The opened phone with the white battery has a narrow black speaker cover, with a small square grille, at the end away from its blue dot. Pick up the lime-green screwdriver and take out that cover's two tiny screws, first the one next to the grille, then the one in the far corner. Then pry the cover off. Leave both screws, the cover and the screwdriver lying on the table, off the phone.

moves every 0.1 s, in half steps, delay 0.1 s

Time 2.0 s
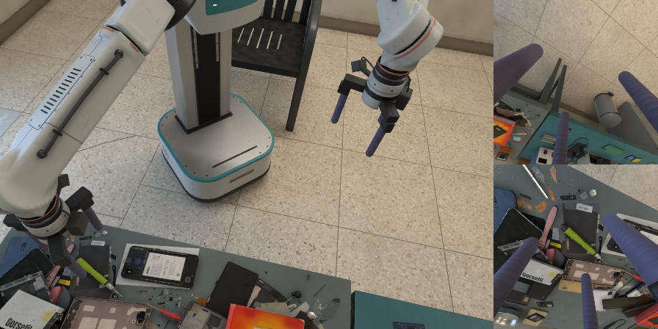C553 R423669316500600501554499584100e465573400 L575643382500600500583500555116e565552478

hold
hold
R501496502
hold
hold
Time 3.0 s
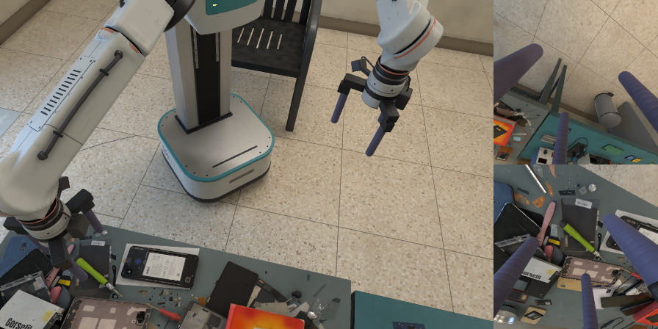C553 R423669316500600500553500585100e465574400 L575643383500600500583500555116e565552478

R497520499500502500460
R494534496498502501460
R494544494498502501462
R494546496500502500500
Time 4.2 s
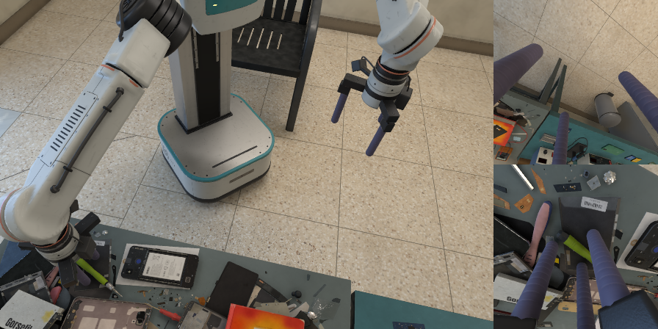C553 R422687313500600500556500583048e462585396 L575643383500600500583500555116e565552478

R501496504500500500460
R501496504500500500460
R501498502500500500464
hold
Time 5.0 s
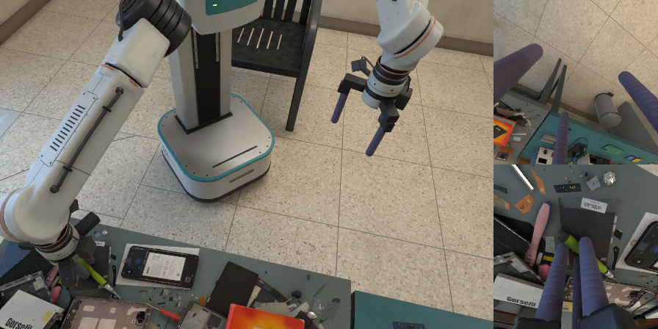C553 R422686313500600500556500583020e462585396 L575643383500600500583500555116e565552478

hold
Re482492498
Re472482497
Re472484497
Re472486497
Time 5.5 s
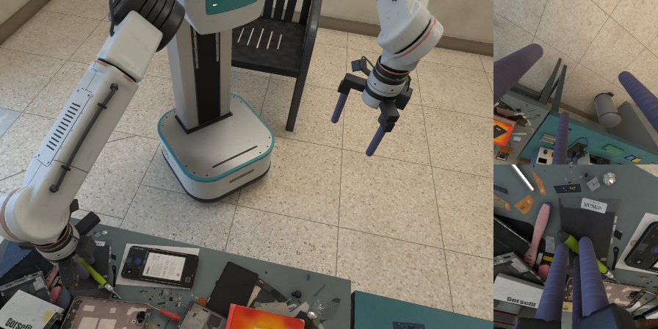C553 R422686313500600500556500583020e459582396 L575643383500600500583500555116e565552478

Re470488498
Re470488499
Re470490498
R501498502e468490498
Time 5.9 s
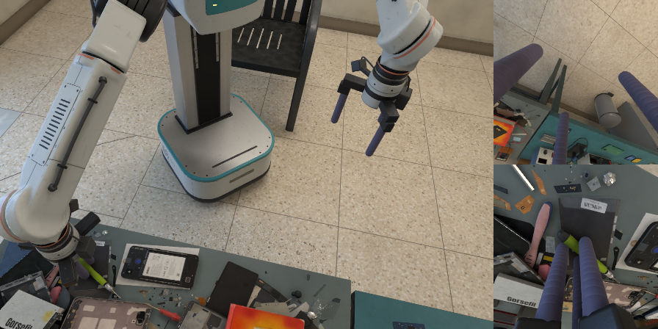C553 R422686313499600500556500583020e453578396 L575643383500600500583500555116e565552478

Re468492500
Re468496498
Re466496499
R501492502e468494500 L494498500497500503460
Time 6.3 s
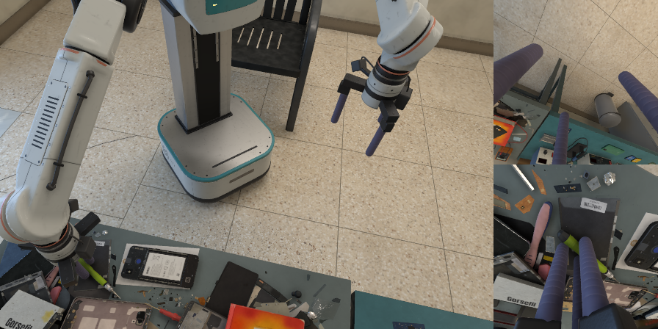C553 R422686313499600500556500583020e447574396 L575643383500600500583500555116e565552478

R501476502e476488504 L469504496490500514460
R504458505 L441508488482498527460
R513440514500502500500 L410512478470496542460
R529436528500504500500 L384512469463496553460
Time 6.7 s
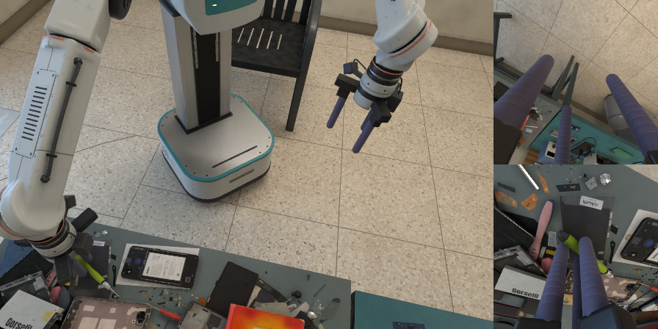C553 R422681314500600500556500583020e442569398 L565645380486598490582517555070e568550480

R550444548500508500500 L375512468460496556469
R566456564500510500500 L377510468460496556500
R569464567500510500500e555444543 L386506469461496553500
R567468566501510497500e552454542 L396504472464496550500
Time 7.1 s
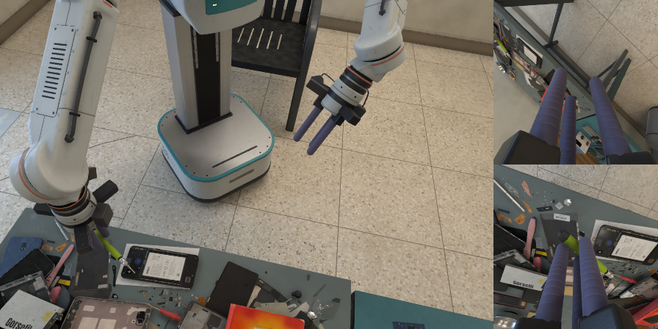C553 R434670324500600499561501579020e449554406 L538648372450579463564562545038e582554484

R558472559501508497500 L410502478469496546500e567600492
R551476550502508499500 L424500481473496539500e551600489
R547478545502508499500 L427500483474496536500e542608488
R544478544502506499500 L434502484475496534500e533618487
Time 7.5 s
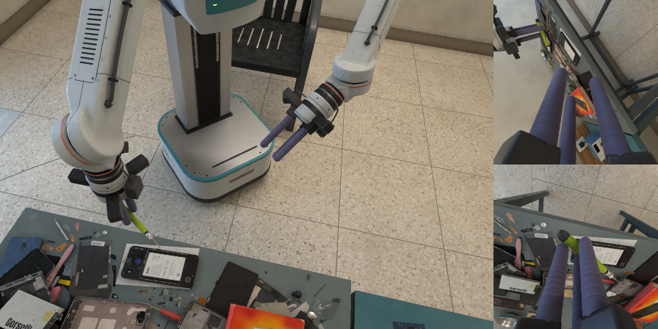C553 R446664336500600499566501575019e459544416 L519648367431550448540586531038e596572484

R542478543499506498500 L440502486477498531500e527626491
R539480540499506498500 L443500488479498530500e516630492
R538480538502506499500 L446500489479498530500e504632492
R544478544502506499500 L440500484479496530500e486632490
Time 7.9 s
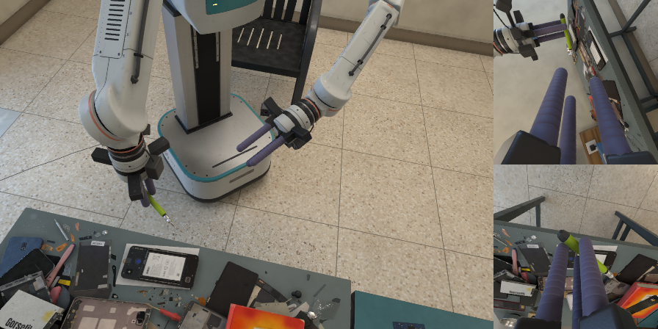C553 R455660345501600498570500572019e465538424 L505649363423525441519597517038e601596481

R560470560500510500500 L428502474479496530500e459630480
R569464565500510500500 L424498469480496528500e440606472
R557472557500508500500 L442500473e444564472
R538482538501506497500 L465498478496498506500e461526479
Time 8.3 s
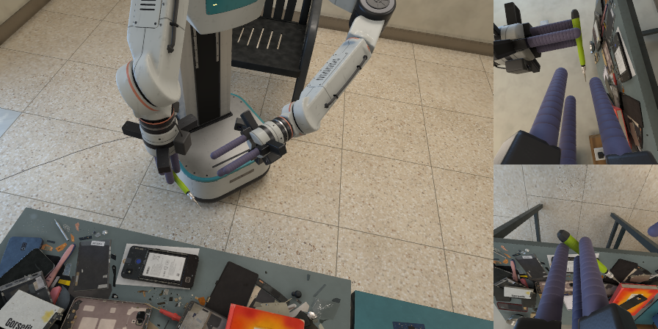C553 R468654357501600498574501567019e473532436 L490650357422501438499600503038e594621477

R517490520
hold
L501498502
R501498502
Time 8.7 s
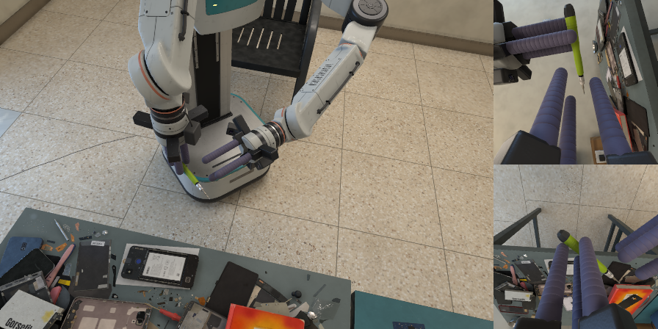C553 R471653360502600499576500565019e475530441 L488649354422500437498600502038e589624475

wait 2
L500496506
R501498504
L501496504
hold
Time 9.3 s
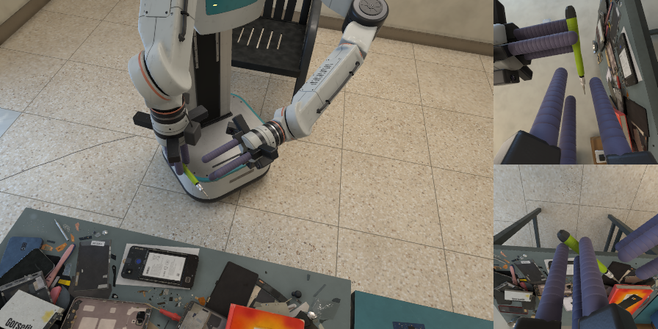C553 R471653360502600499576500565019e475530441 L487649355422500437498600502038e589624475

hold
L490500495
L480502486
L471502478
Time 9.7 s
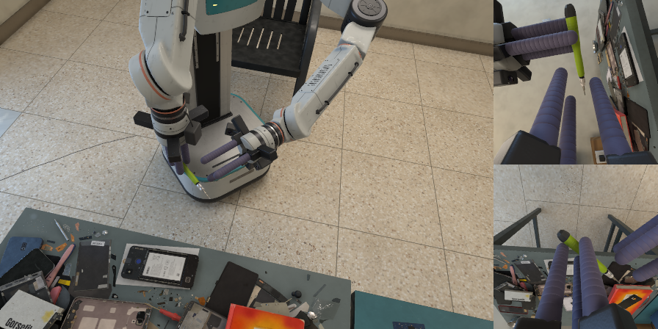C553 R471653360502600499576500565019e475530441 L486649354422500437498600502038e588624474

L469502477
L472500480
L478498486
L489500493
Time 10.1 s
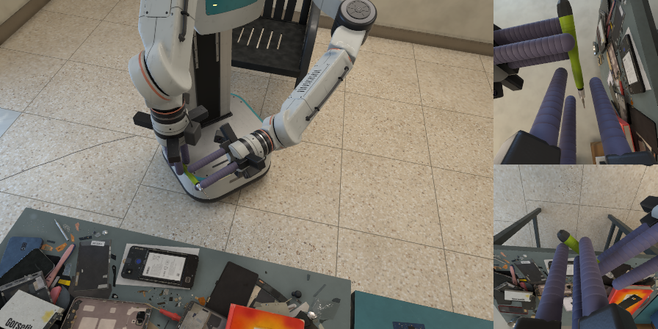C553 R471653360502600499576500565019e475530441 L480650348422500437498600502038e580624469

L496502501500500500462
L501502504
hold
hold
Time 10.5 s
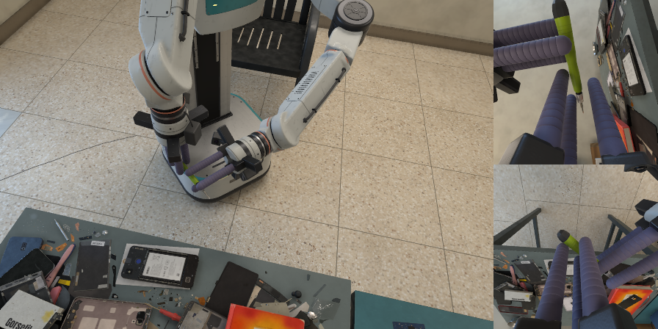C553 R471653360502600499576500565019e476530441 L479651348422500437498600502022e578624469

hold
hold
R501496502500500500521
hold
hold
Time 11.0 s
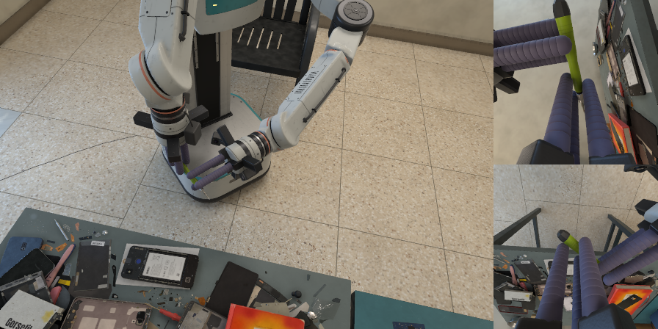C553 R471653360502600499576500565020e475530441 L479651347422500437498600503018e578625469

hold
R499496504
R499482504
R501464502 L501496502503500501500
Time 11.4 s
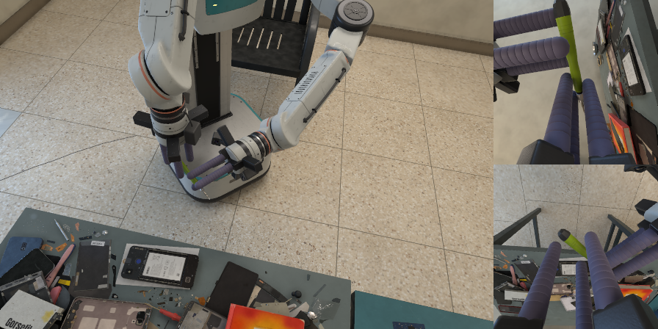C553 R471652360502600499576499565040e475530441 L479651347422500437498600502018e578625469

R504442501500504500500 L501496504515500514500
R508430497501510502496 L501498504532500527500
R514434487501524502500 L501498502549500540500
R522444478500536500500 L501498502563500550500
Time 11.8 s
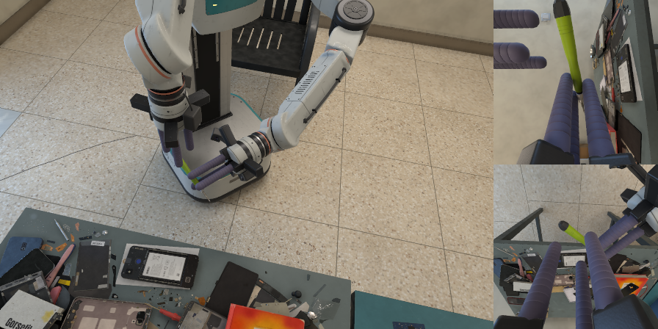C553 R472640359501600498580500561040e475527446 L479651347422500437483597520017e578624468

R528452471502544499500 L502500499569500555500
R530456469503548501500e530522482 L501500502567500555500
R528462471503544501500e527524480 L501498502565500554500
R525472481500534500500 L501498502567500553500
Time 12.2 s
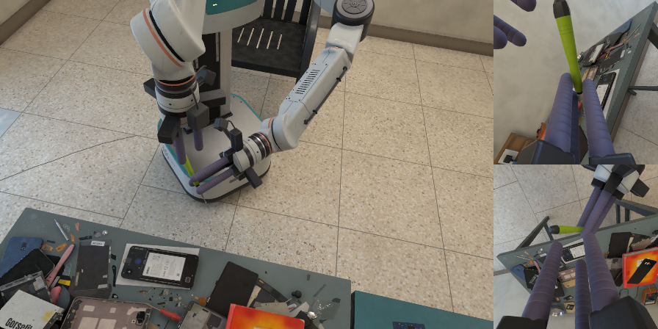C553 R478630352500600499595500531036e479529446 L479652347422500437449560562017e577619467

R517480488500524500500 L501498502566502552500e485474488
R506486494500512500500 L501496502555502545500
R502494499500504500500 L501498504543500534500
L501498504523500520500
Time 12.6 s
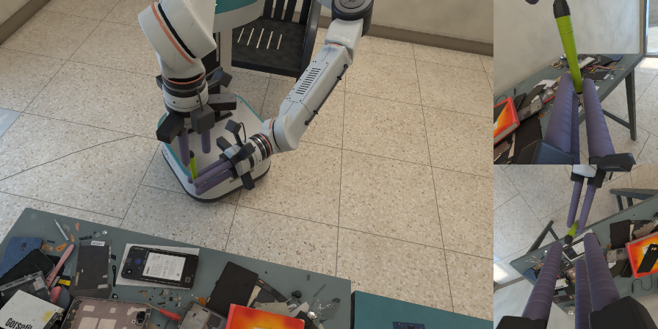C553 R481626349500600500599500516036e482532444 L479652347422500437438506578017e576615466

L501498504506500506500
hold
hold
R499506504
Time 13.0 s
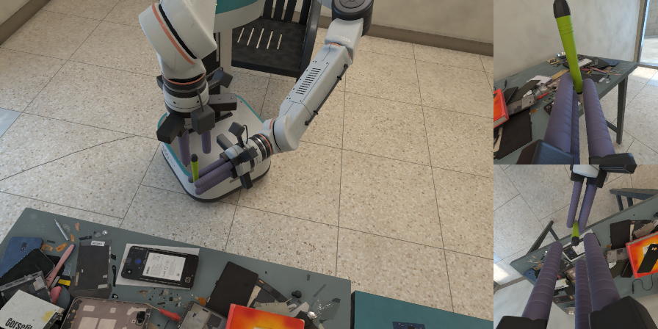C553 R481626349500600500599500516036e482532444 L480652347422500437437497578017e576615465

R501520504
R501536504
R501546502499500498500
R501552502
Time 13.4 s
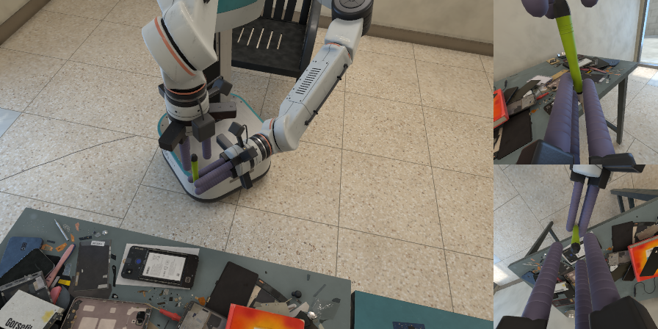C553 R481632350500600500599500516036e482533443 L479652347422500437437498578017e576615465

R499554503e516524480
R501542502498500501500e518522483
R501528504
R499512504
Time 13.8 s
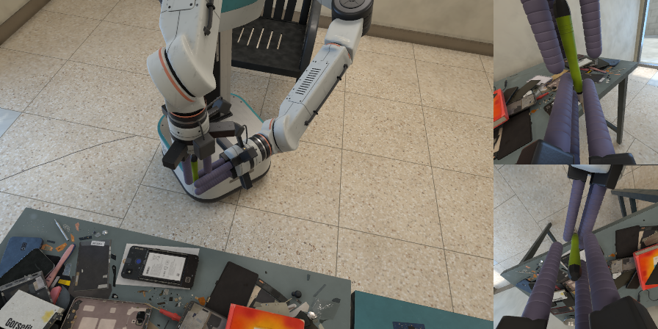C553 R481643349500600500599500516036e484536439 L479652347422500437437498578017e576615465

hold
hold
R501496504500500500464
hold
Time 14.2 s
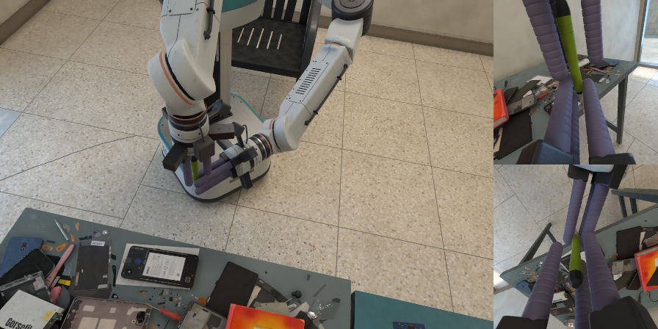C553 R481645349500600500599500516036e485537439 L479652347422500437437498578017e576615465

hold
hold
L499496503500500500515
R501498502
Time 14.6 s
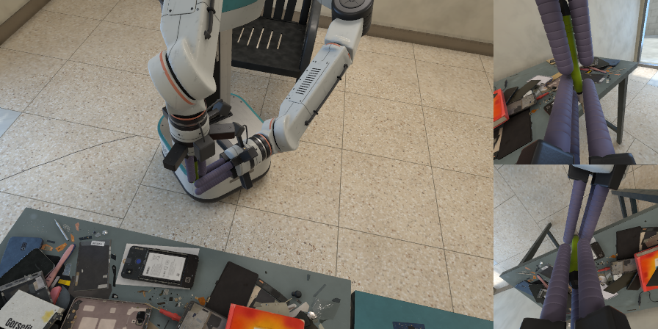C553 R481644350500600500599500516014e485537439 L479652347422500437437498578017e576615465

hold
L501498504
L504498505
L510498509
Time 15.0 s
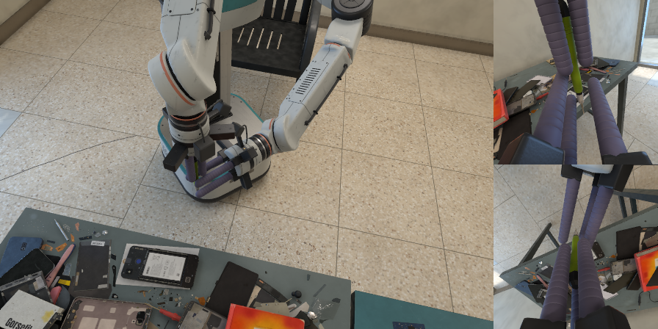C553 R481645349500600500599500516013e485537439 L479652347422500437438497578033e575614465

L518496515500500500505
L531496523
L540496531
L538498531
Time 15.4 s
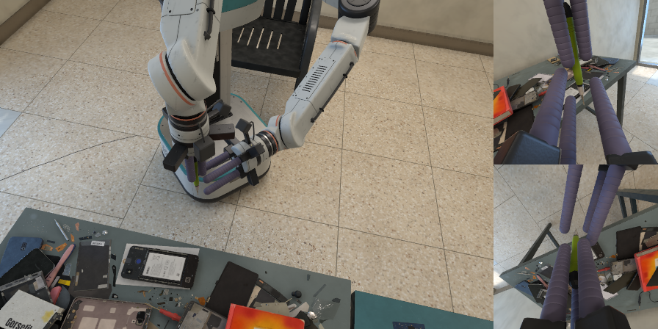C553 R481645349500600500599500516013e485537439 L484652350422500437437497578038e580614468

L530498528e529492516
L517496518e513490506
hold
hold
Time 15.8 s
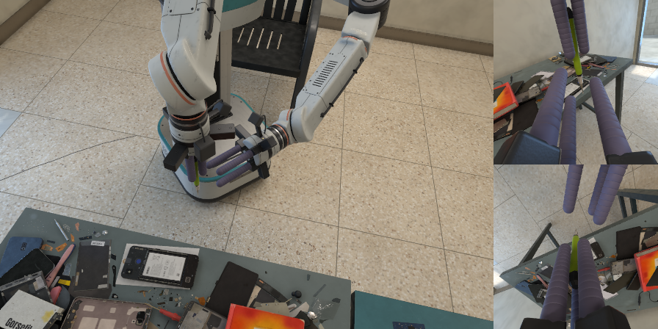C553 R481644349500600500599500516013e485537439 L490652355422500437437497578038e587612471

hold
R501502491500520500500 L501498504
R501506477500542500500e515530476
R499512465500560500500e523544467
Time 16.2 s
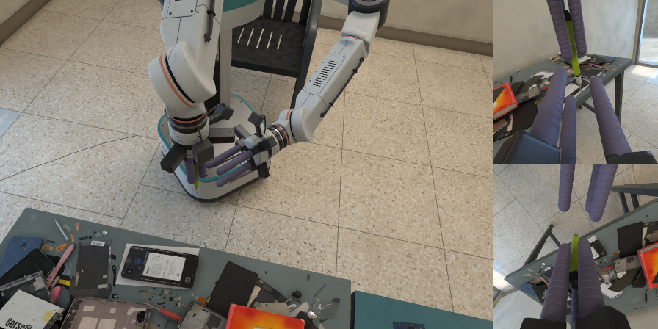C553 R481645348500600500600500505013e485538438 L490652355422500437437497578038e587612471

R499516458500574500500e520548459
R500518456500578500500e511548458
R500516456498576501500e505546458
R498514456498574501500e501544460
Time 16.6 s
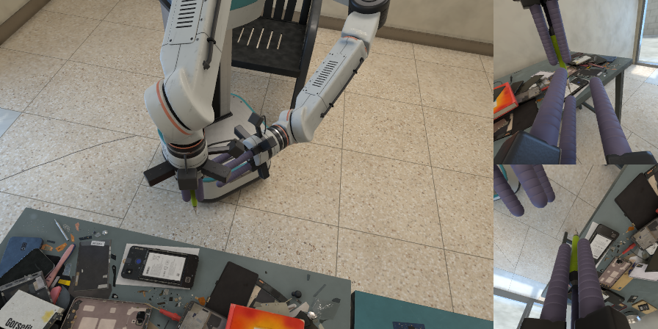C553 R481649338500600501588500452013e489547430 L490652354422500437437497578038e587612471

R499514458497574499500e499544460
R499516458497576499500e497546459
R500516458498576501500e494546458
R501514460500572500500e490546459
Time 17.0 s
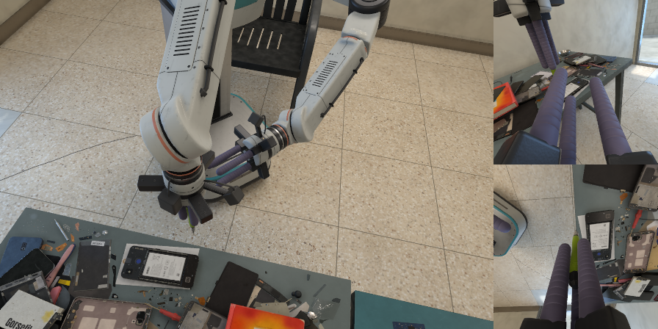C553 R481653328500600500547500412013e488555422 L490652355422500437437497578038e587612471

R499514460500572500500e488550460
R497514461497572499500
R499514460497570499500
R500514462498570501500
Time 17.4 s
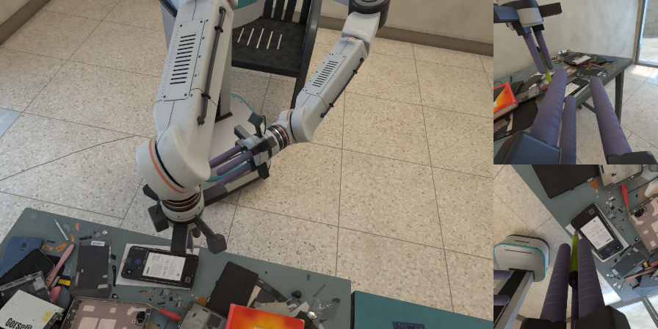C553 R481657318500600500494500400013e486564414 L490652354422500437437497578038e587612471

R499514471500572500500
R499514479499574498500e492546475
R499512485498570501500e505548484
R501510496498558501500e506536487
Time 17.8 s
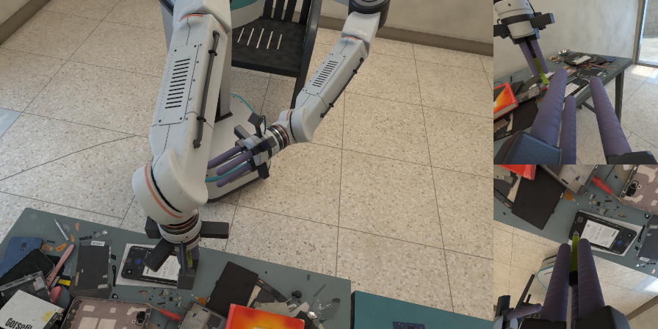C553 R480661311500600500442500418013e483573408 L490652354422500437437497578038e587612471

R503504501500542500500
R501500504500520500500
R499498504
hold
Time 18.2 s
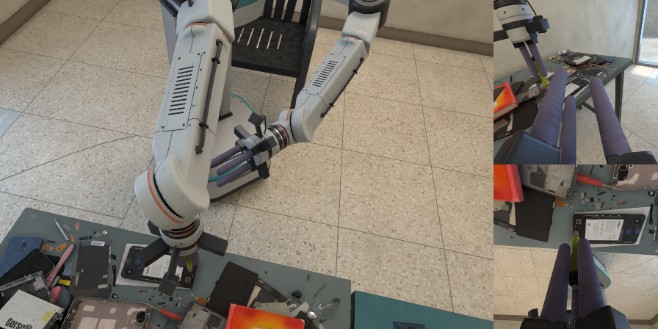C553 R480662311500600500423500436013e484576407 L490652355422500437438497578038e588612471

hold
R502500499
R503504497
R502506499
R499504503
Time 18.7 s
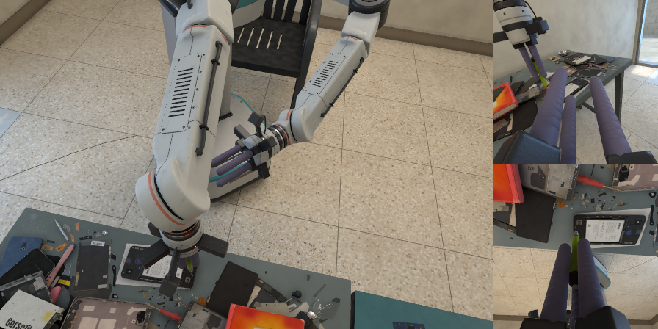C553 R481663310500600500424500435013e483577407 L490652355422500437438497578038e587612471

R499500504
R501500504
R501502504
R499504504
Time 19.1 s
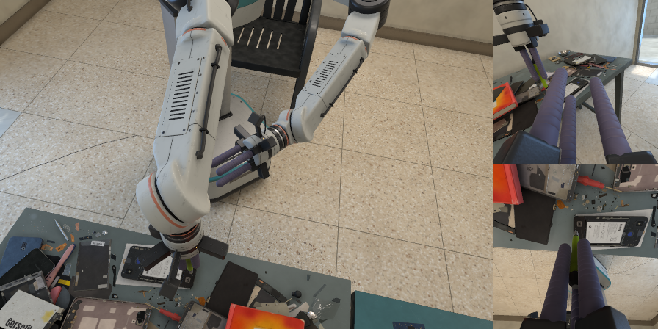C553 R481664310500600500424500435013e483578407 L490652355422500438438497578038e587612471

hold
hold
R499500503
R501502502
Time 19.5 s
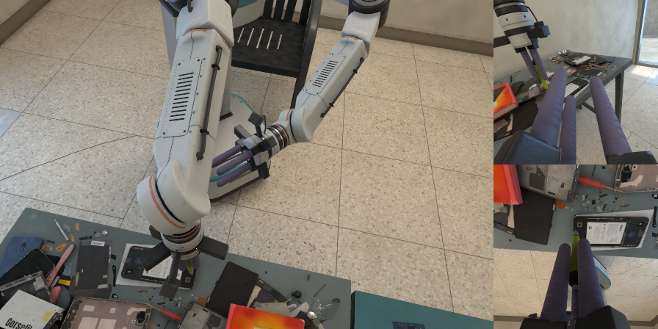C553 R481665310500600500424500435013e484578407 L490652355422500437438497578038e587612471

hold
R499504504
hold
hold
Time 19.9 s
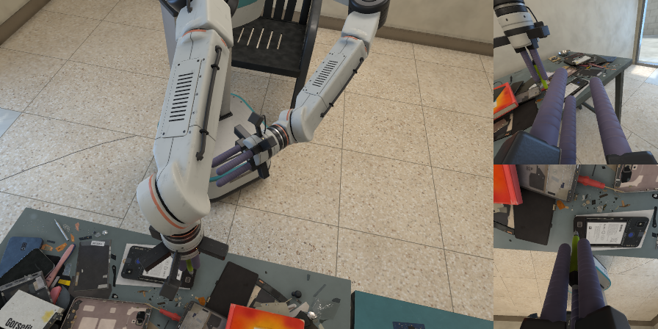C553 R481665310500600500424500435013e483578406 L490652355422500438438497578038e587612471

R499492503
R499484503
R501484504
R502490506
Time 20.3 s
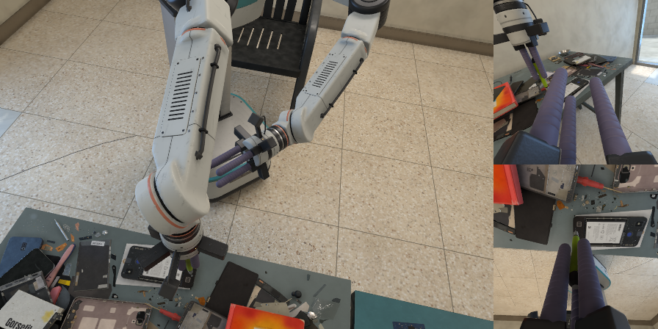C553 R481664310500600500424500435013e483578407 L490652354422500438438497578038e587612471

hold
hold
R499502503
R499506504
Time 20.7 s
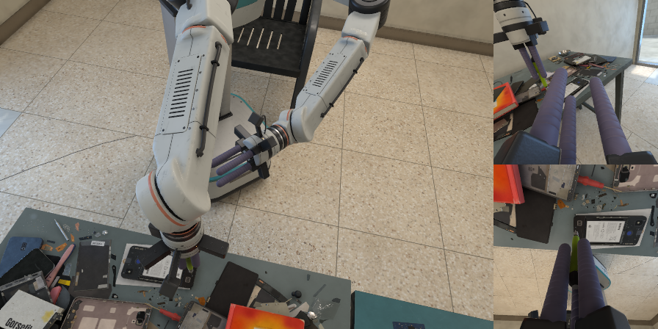C553 R481663310500600500424500435013e483577407 L490652354422500437437497578038e587612471

R499506504
R501504504
R501502504
R501502504499494498500
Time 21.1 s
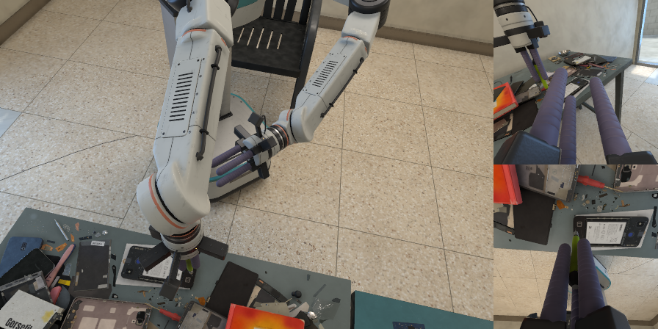C553 R481665310500600500424500435013e483578407 L490652355422500438438497578038e587612471

R499502504499464498500e483496493
R499504504500432500500e465482489
R499504504500416500500e455478486
R499504504500410500500e448478484
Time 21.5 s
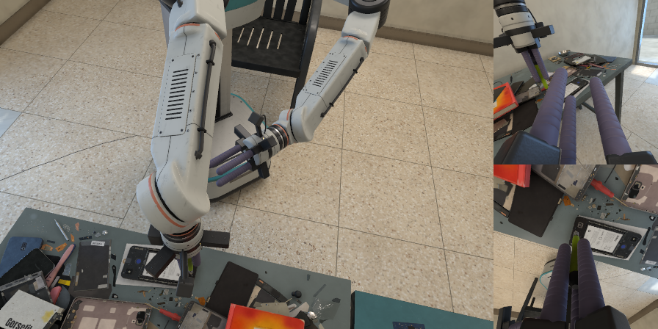C553 R481665310500600500450500413014e480575406 L490652355422500437438497578038e587612471

R499504504500408500500e439480483
R499504504500406500500e434486480
R499504504500406500500e432492481
R499504504500408500500e430500479
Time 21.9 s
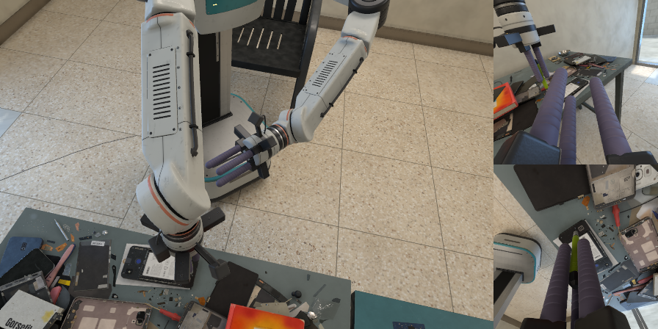C553 R481665310500600500518500402013e468568403 L490652355422500437438497578038e587612471

R499502504500408500500e436508479
R499502504500410500500
R499502504500410500500
R500502506500410500500
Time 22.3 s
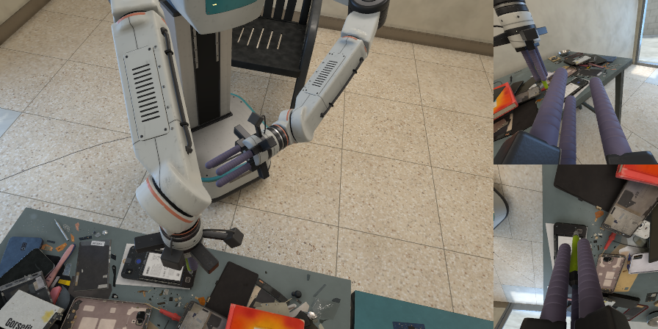C553 R480665310500600499577500436013e455566400 L490652355422500437438497578038e587612471

R499502504500410500500
R499502504500410500500
R499502504500412500500
R499502504500412500500
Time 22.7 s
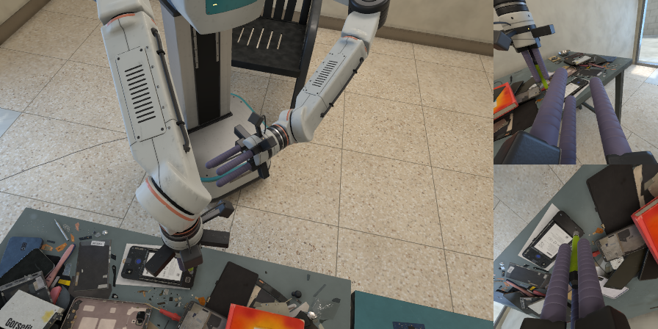C553 R481665310500600499600500499013e450567399 L490652355422500437438497578038e587612471

R499502504500410500500
R499502504500410500500e477524489
R499502504501410502500
R499502504501410502500
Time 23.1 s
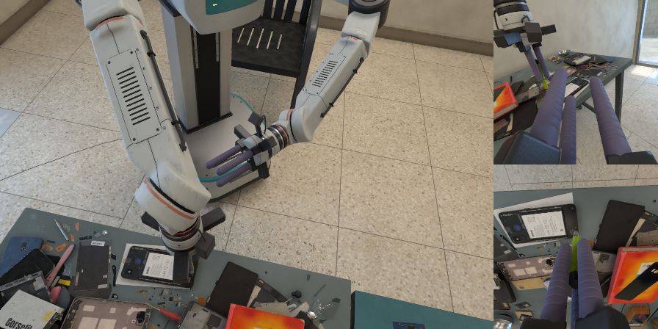C553 R481665310500600499578500562013e445568398 L490652355422500437437497578038e587612471

R499502504500410500500
R497502505500410500500
R497502505500410500500
R499502504501410502500
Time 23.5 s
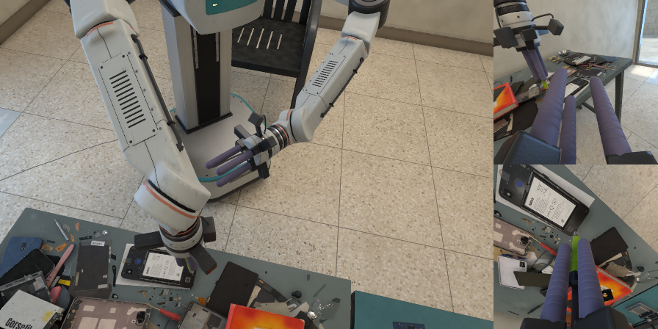C553 R481665310501600499521501598013e440571397 L490652355422500437438497578038e587612471

R499502504501410502500e488530489
R499502504500412500500
R497502505500412500500
R499502504498410501500
